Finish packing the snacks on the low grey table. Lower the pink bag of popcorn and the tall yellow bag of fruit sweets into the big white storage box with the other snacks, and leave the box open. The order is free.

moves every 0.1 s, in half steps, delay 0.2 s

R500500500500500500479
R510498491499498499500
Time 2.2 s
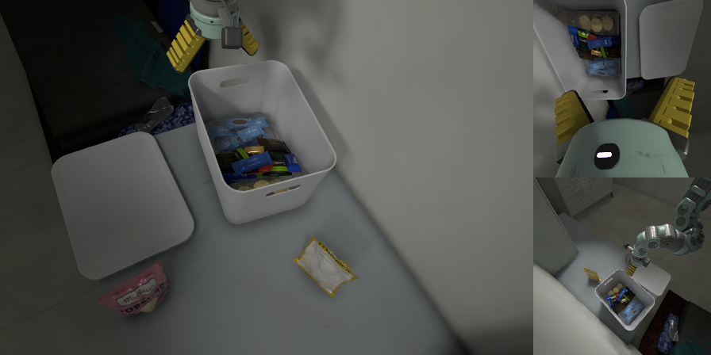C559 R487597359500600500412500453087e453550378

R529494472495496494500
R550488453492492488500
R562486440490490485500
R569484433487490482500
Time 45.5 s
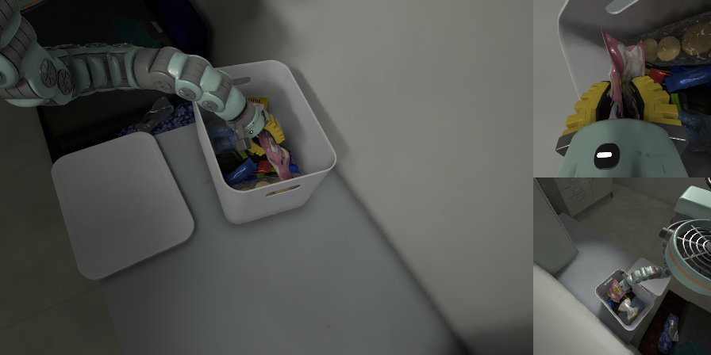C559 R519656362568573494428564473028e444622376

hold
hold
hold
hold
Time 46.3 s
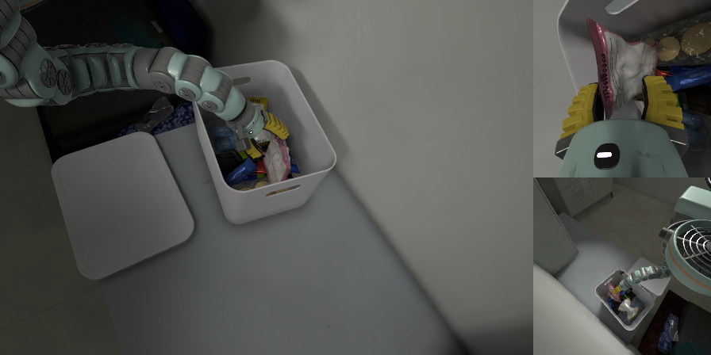C559 R519656362568573494428564473052e444622376

R456446507
R461442505
R499432501
R537428497
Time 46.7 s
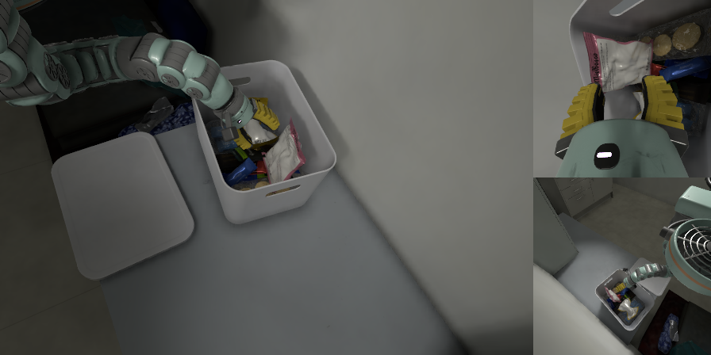C559 R511647363568573494428564473052e439620378

R551442495
R544460496
R521480497
hold
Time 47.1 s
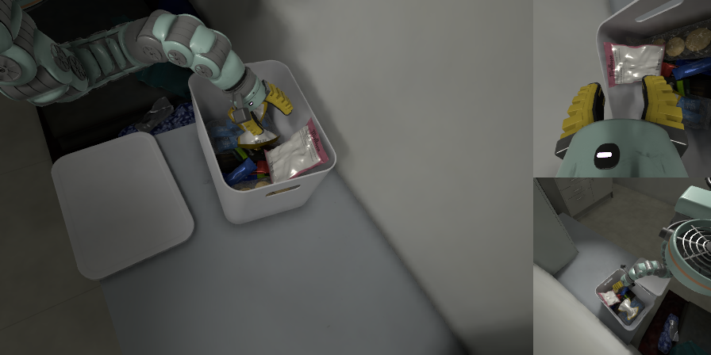C559 R518634363568574494428564473052e447613380

hold
hold
hold
hold
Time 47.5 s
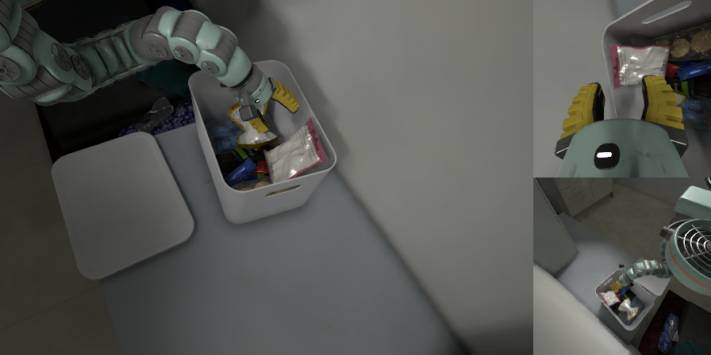C559 R520633362568573494428564473052e450612379

R500500500
hold
hold
hold
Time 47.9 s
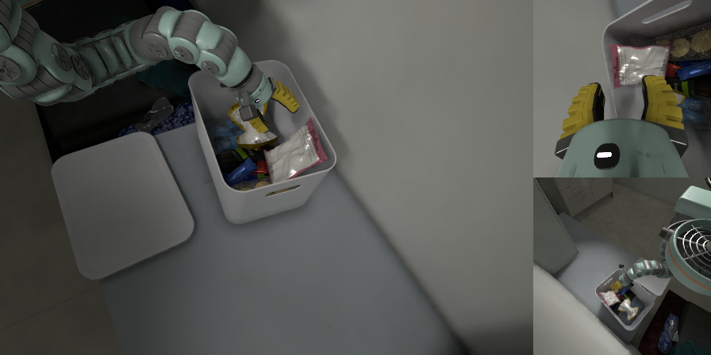C559 R520633362568573494428564473052e450612379

hold
hold
hold
hold
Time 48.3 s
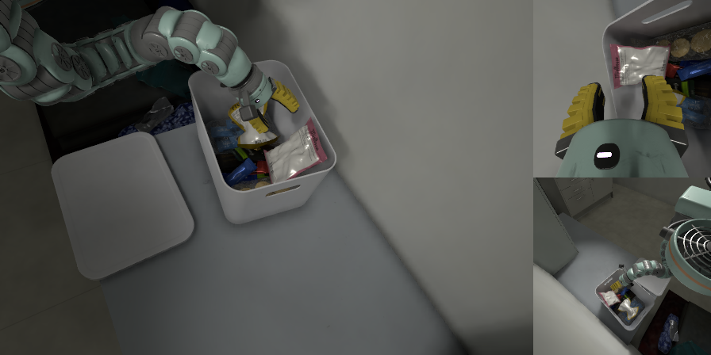C559 R520633362568573494428564473052e450612379

hold
hold
hold
hold
hold
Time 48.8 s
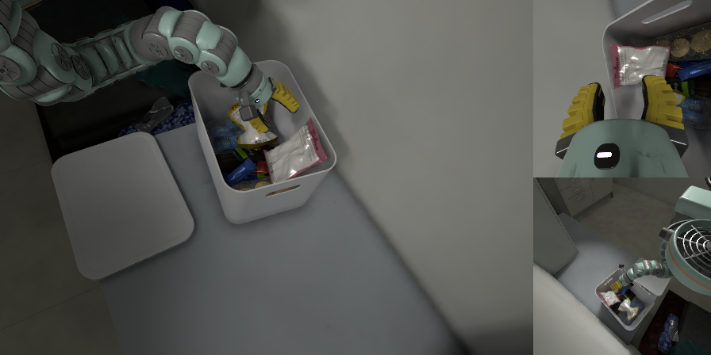C559 R520633362568573494428564473052e450612379

hold
hold
hold
hold
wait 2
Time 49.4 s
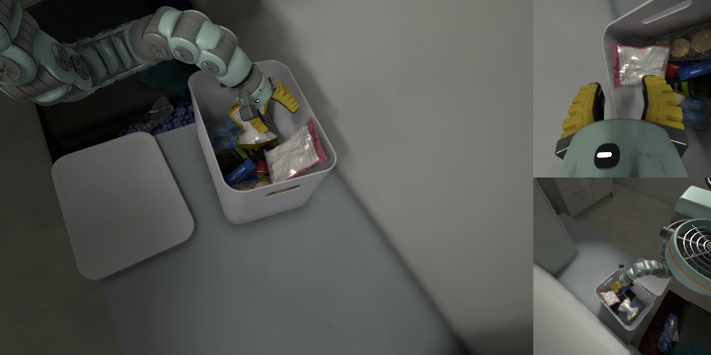C559 R520633362568573494428564473052e450612379

hold
hold
hold
hold
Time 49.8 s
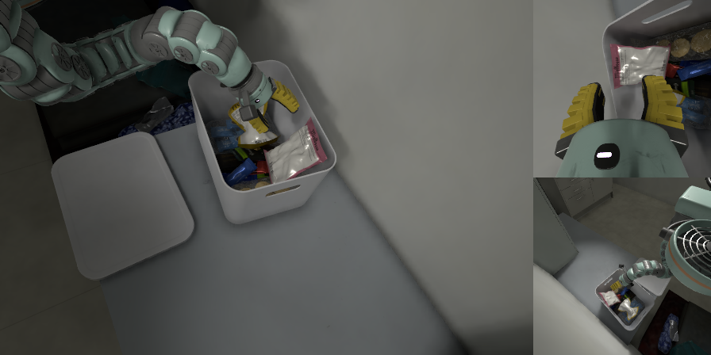C559 R520633362568573494428564473052e450612379

hold
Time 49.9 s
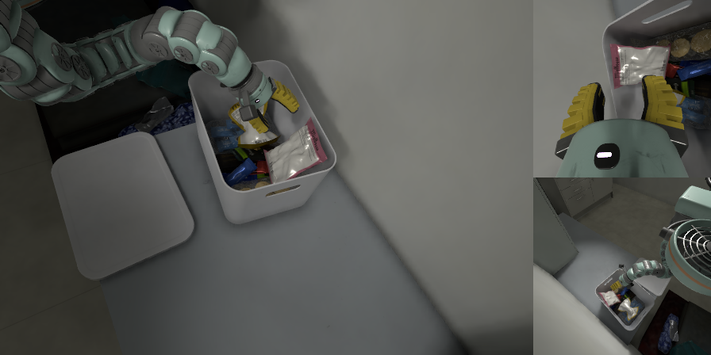C559 R520633362568573494428564473052e450612379

hold
hold
hold
hold
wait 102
done
